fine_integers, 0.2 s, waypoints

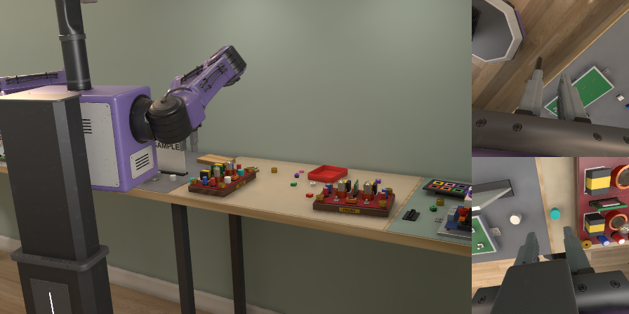R 537 -53 129, 0 -1 -100, -13 -99 1, 37. L 390 290 184, -1 0 -100, 92 38 -1, 23. Base. Camera -1060 -872 600, 89 36 -28, 36 -93 -5
53672,-5254,12926,31219,-2052,-20,3721,39032,29047,18390,-17447,-26105,107,2347,0,0,0

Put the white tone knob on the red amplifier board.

54625,1680,10226,31259,-2603,6,3721,39027,29046,18372,-17450,-26107,124,2347,2,0,3
